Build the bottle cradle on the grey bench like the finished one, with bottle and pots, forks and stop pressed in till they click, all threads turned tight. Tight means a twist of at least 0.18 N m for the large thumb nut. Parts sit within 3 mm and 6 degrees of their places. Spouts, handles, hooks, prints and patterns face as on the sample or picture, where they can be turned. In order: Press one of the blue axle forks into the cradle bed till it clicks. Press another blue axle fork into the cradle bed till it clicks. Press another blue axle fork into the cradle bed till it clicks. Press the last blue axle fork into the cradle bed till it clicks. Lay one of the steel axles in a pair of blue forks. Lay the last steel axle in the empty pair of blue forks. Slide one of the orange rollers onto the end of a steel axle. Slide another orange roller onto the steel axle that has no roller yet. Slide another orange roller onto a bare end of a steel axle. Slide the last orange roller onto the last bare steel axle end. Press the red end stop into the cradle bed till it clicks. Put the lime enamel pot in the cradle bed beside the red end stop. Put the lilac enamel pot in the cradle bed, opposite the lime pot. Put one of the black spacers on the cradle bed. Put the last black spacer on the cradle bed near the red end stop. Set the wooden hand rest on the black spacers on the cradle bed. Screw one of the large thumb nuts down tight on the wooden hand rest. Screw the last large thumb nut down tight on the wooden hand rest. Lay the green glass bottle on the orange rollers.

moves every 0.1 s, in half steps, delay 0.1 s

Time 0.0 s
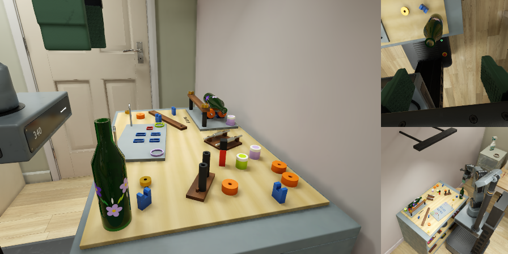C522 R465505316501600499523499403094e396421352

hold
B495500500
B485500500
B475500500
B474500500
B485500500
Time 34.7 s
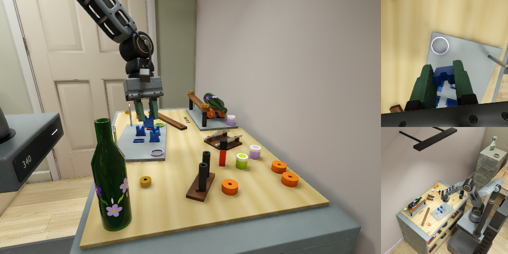C522 R467554389516594470410501456026e408447376

R461550546500538500500
R468548542500534500500
R478542533502528500500
R485532523500522500500
R495518510
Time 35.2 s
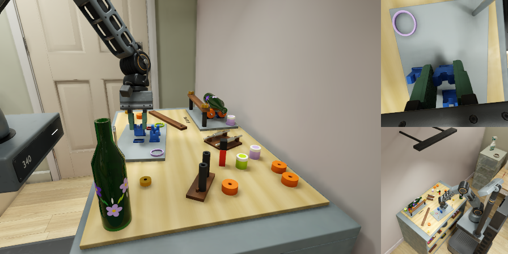C522 R457566400505594466401500486026e412453386

R500506502500504500500
R500500500
R500498500
R500500500
R500506498
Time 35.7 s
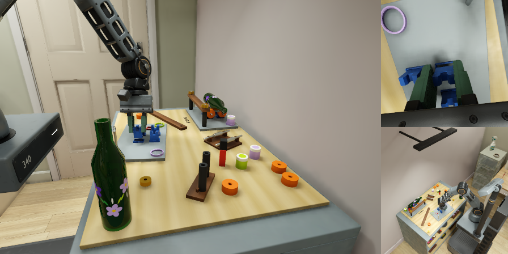C522 R456569402503594466400501492026e414455388

R502512498
R502516500
R502516500
R500518500
R500522500
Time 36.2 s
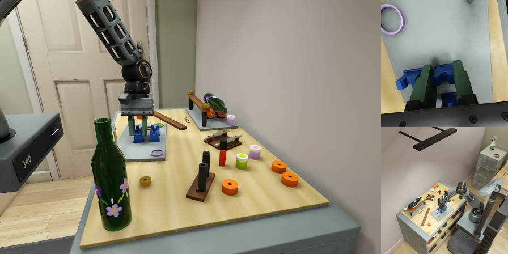C522 R457572402503594466400501491026e416457389

R500526500
R500534498
R500536498
R500536498502500500500
R500526498
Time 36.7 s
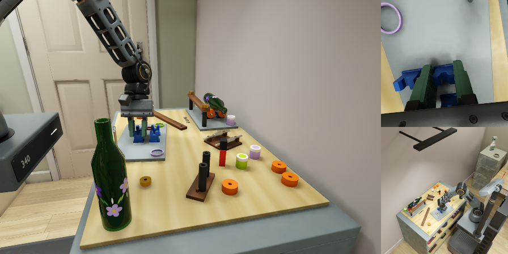C522 R457572402503594466400501491026e416457390

R500514498
R500504498
R500498498
R500496498
hold
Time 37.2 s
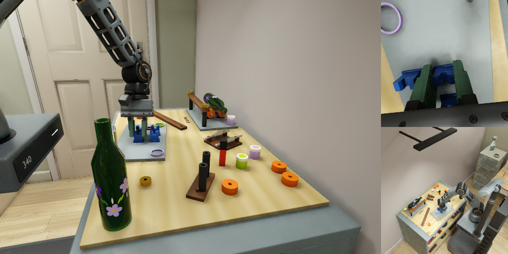C522 R457572402503594466400501491026e415457389

hold
R500500500500500500500
hold
hold
hold
R500500500500500500510
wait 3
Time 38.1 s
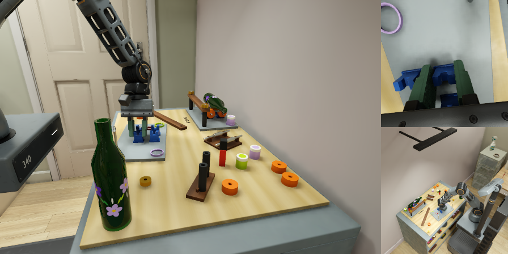C522 R457572402503594466400500491036e415457389

hold
hold
R500492500
R500474498
R502458498502502500500
R506454500504510498500
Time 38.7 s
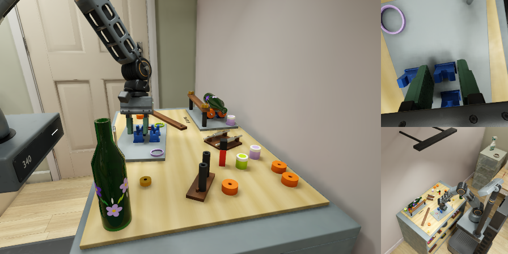C522 R457569402503594466400501492036e414456388

R516458501508518498500
R532468502510526495500
R548478501512532495500
R562490502512536495500
R570500504512536495485
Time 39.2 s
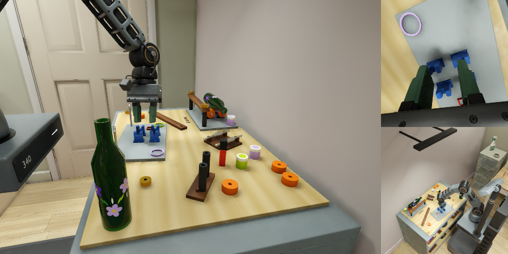C522 R464560402500596474401504513036e413452383

R574508504512534495500
R574512502512534495500
R574514502512534495500
R572514502512534493500
R570516500512534493500
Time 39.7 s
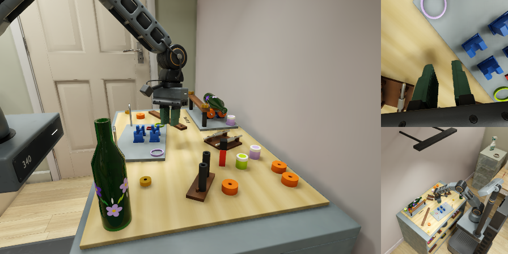C522 R484562403497599484410504544021e424460382

R568518500512534493500
R568518498512534495500
R564516498512534495500
R558516499512532495500
R550514499510528495500
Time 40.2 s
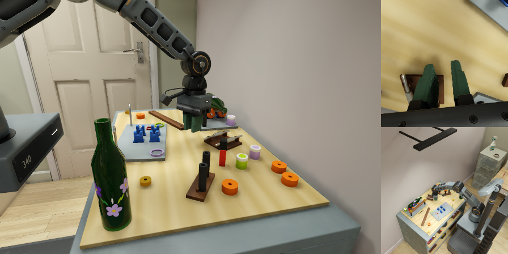C522 R502567402499600497430502571021e436473380

R538510498506522496500
R526508499504516496500
hold
hold
hold
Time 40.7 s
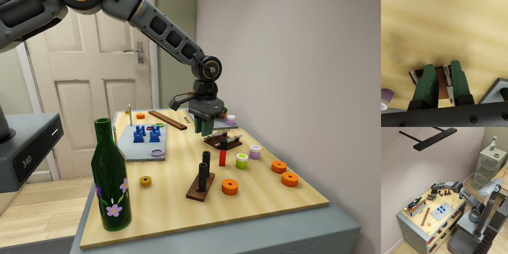C522 R508569402501600500439501579021e438477379

R500500500
hold
R500510500
R500522500
R502530500
R502530500
R500520500
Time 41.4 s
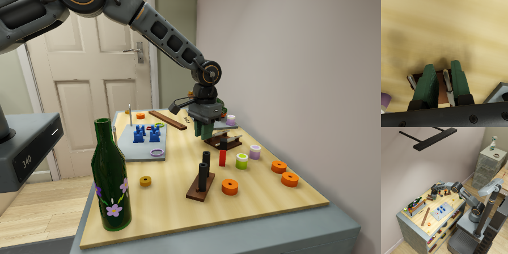C522 R508572402501600500439501579021e439479379

hold
hold
R500498500500500500479
hold
hold
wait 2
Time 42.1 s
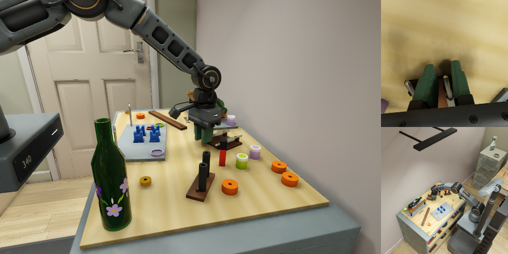C522 R508575402501600500439501579021e440480380

hold
hold
hold
hold
R500486500500498500500
R500470500500496500500
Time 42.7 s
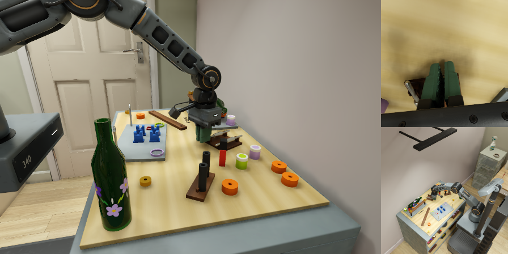C522 R508575402501600500439501579006e440480380

R492454496500486500500
R479448491500474500500
R463450488500468500500
R447460485500464500500
R435472482500462502500
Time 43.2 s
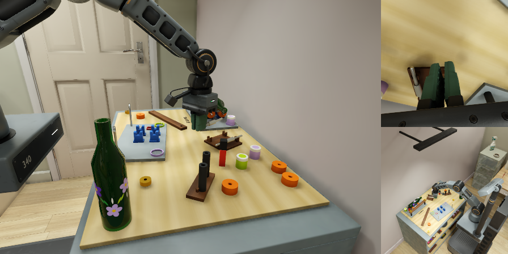C522 R503563400501600500425501566006e435471378

R427482480500462502500
R423492480500464502500
R421498482500464500500
R419504485500462500500
R421506486500462500500
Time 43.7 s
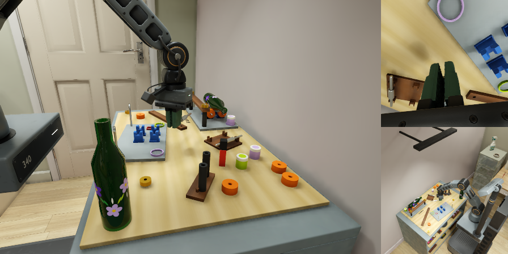C522 R481561395501600500406501533006e421455374

R423510488500462500500
R425512490502464500500
R429514492500464502500
R438512494500468502500
R452512497500474500500
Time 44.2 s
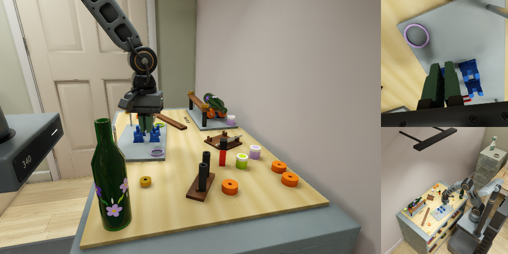C522 R464564393501600500400501504006e414450373

R464508498500480500500
R480506499500488500500
hold
hold
R500498500
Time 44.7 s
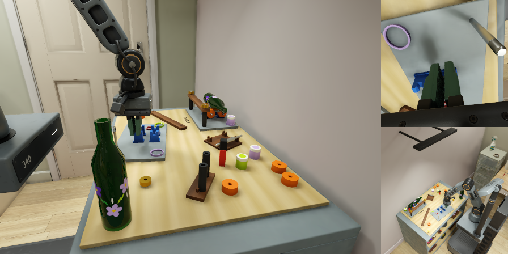C522 R457565393501600500400501491006e411448373

hold
R500506500
R500516500
R500520500
R500520500
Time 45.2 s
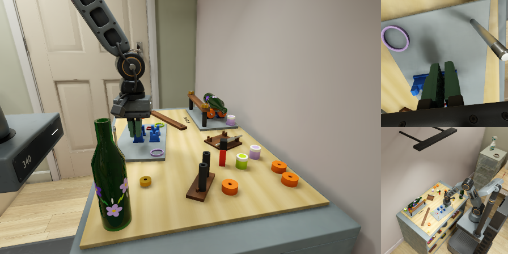C522 R457567393501600500400501491006e412448374

R500518500
R502514500
R500508500
hold
hold
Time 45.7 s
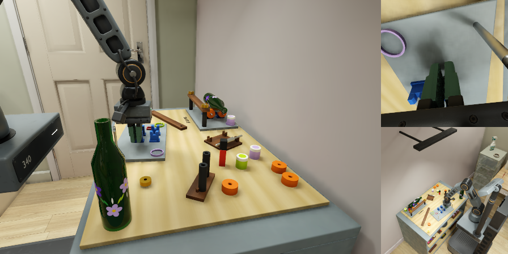C522 R457571393501600500400501491006e415451375

R500500500500500500510
R500500500500500500508
hold
hold
hold
R500486500
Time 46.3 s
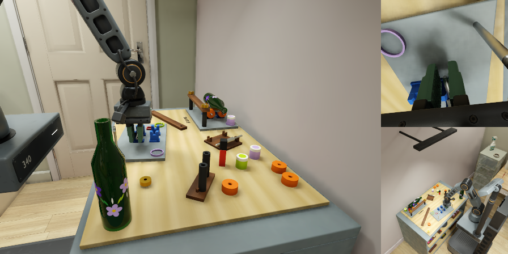C522 R457571393501600500400501491014e415451375

R502468500502502500515
R512456501508512498500
R526454505512522493500
R549462509516528491500
R567472514518530491500
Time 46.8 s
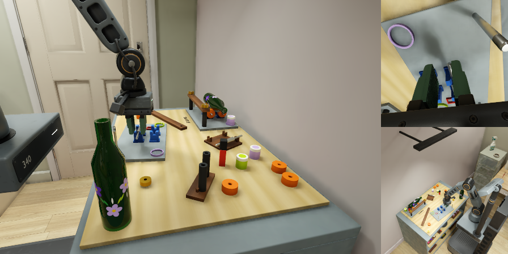C522 R460563393504600505400504500027e410447372

R583486517518532491500
R591494517520532491500
R597502517520532491500
R601506514520532491500
R601510514520532491500
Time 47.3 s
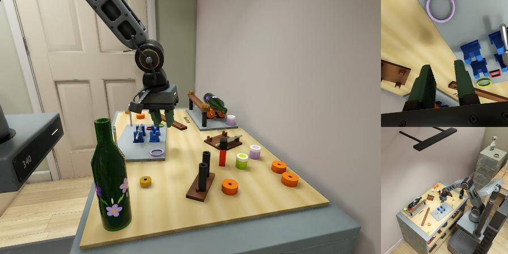C522 R481559397515597518404509528029e417451371

R599512514518532491500
R599512512518532491500
R597514513520532491500
R593514511520532491500
R591514509520532493500
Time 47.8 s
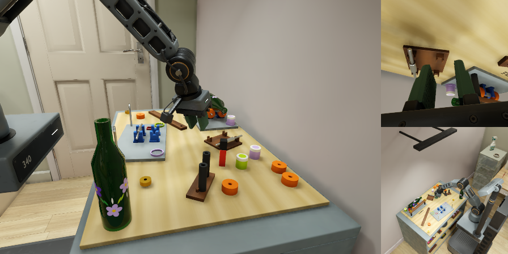C522 R507562400528592528417508556029e430462371

R585512509518532493500
R577512508518530493500
R560510507514524495500
R546508505512518495500
R528504504
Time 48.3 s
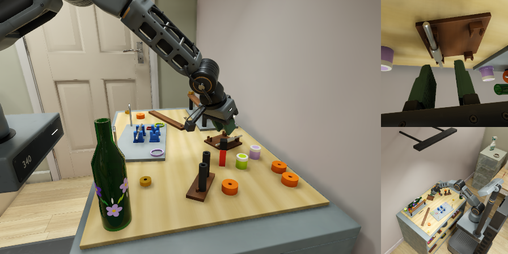C522 R528565402541585533435502576029e439475371

R512502501502504498500
hold
hold
R500514500
R500526500
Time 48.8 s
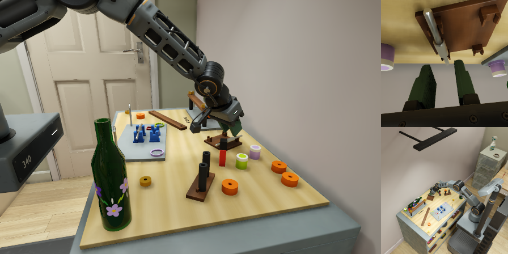C522 R532566402544583533439501579029e441477372

R500532500
R500528500
R500518500
hold
hold
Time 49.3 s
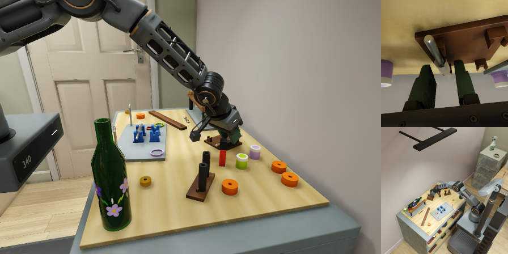C522 R532572402544583533439501579029e443481372

R500500498500500500480
hold
hold
hold
hold
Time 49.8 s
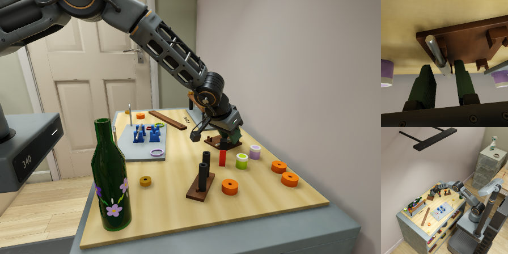C522 R532572402544583533439501579028e443481372

hold
hold
hold
R500498500500500500495
R500482500500498500500
R496466502500494500500
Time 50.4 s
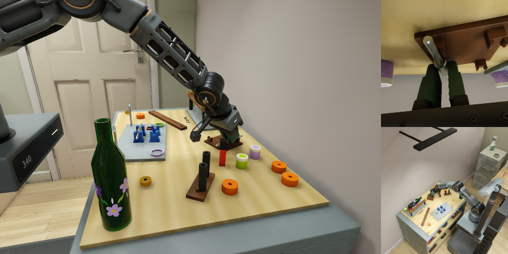C522 R532572402544583533439501579013e443481372

R488452503500484500500
R474452505500474500500
R458456508500466500500
R443466511500462502500
R429476514500462502500
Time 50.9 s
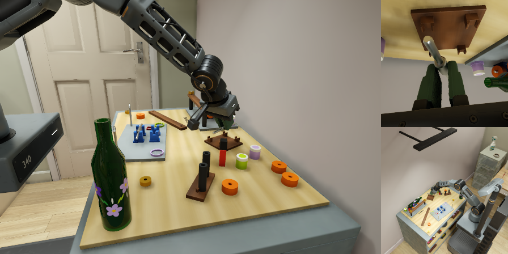C522 R525561404537583541424501565013e439473370

R421482515500462502500
R415490515500462500500
R409496515502462500500
R405502515502462502500
R403504514500462502500
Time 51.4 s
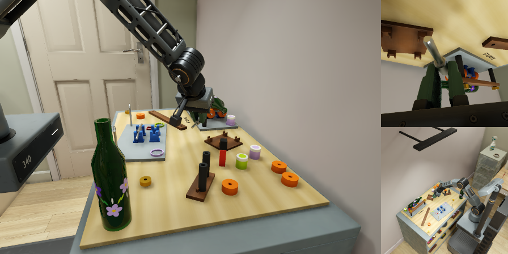C522 R503558408521583551407501536013e431463369

R397508514498460500500
R397512514500462500500
R401516514500464500500
R408516509500466500500
R428514506500472500500
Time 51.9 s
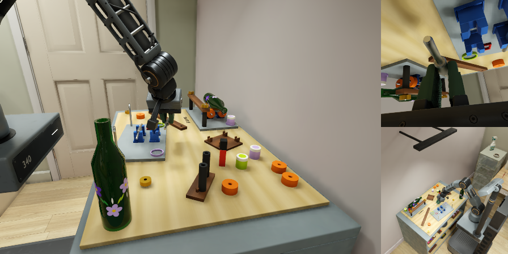C522 R478561411503584555400502503013e423456370

R448510505500480502500
R472506502
R490502501
hold
hold
R500508500
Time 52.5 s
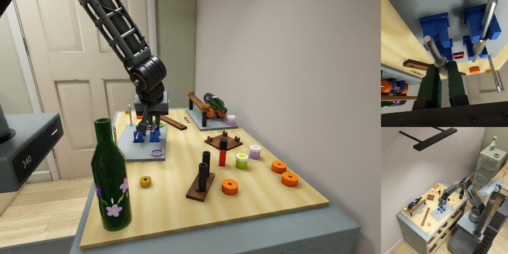C522 R468563412496584555400501492013e421454371

R500518498
R500522500
R500520500
R500516500
R500514498
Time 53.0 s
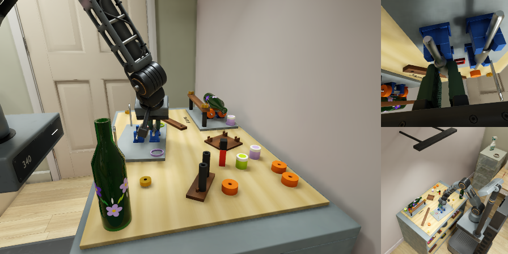C522 R468567412496584555400501492013e423456372

hold
R500502500
hold
hold
R500500500500500500510
R500500500500500500508
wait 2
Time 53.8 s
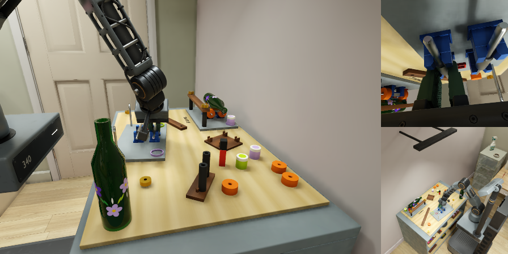C522 R468569412496584555400501492013e425457372

hold
hold
R500496500
R500480500
R506462496500500500529
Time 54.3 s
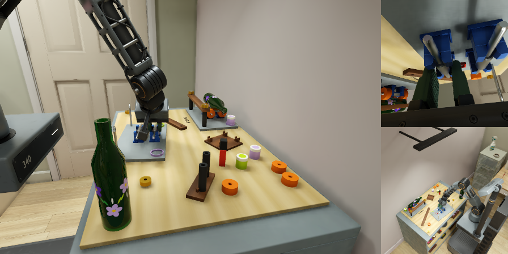C522 R468567412496584555400501492021e424456372

R527448482504502498500
R554444465508504498500
R573452450510506499500
R583464441510506499500
R588476435510506499500
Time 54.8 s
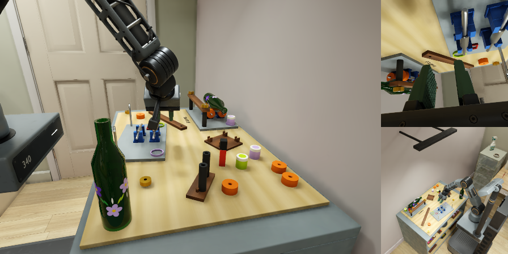C522 R480556404499581559400502495033e422454366

R588482431510508499500
R586488429512510499500
R584492427512510499500
R582498425512508499500
R582504421512508499500
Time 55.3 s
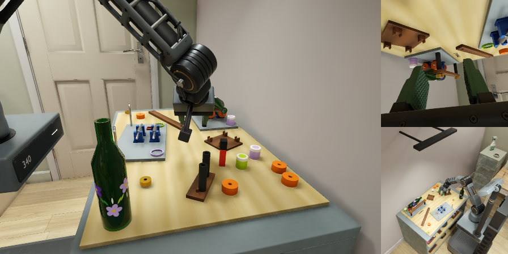C522 R502551385504574567400503502050e432463356

R578510419512510499500
R571516418512512499500
R561528412514512499500
R549538409512510499500
R529548414510510499500
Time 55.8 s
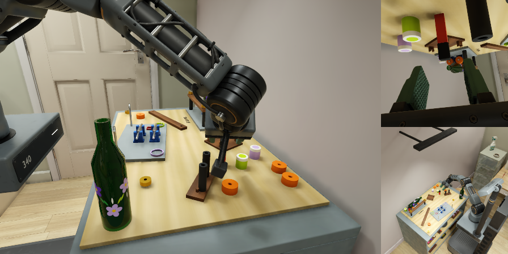C522 R520556363510566574401502511050e442480344

R510552425508508500500
R493548444506506500500
R486538465504504500500
R489520483502502500500
hold
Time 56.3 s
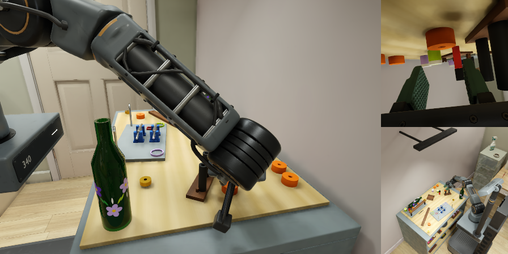C522 R521567348514562577401501517050e445493333

hold
hold
hold
R500514500
R500530502
R500538502
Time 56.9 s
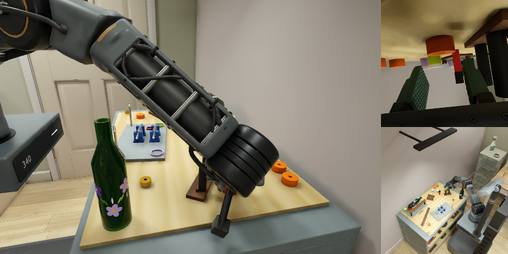C522 R520570348514562577401501517050e445495333

R500532500
R500520500
hold
R500500500
R500498500500500500480
hold
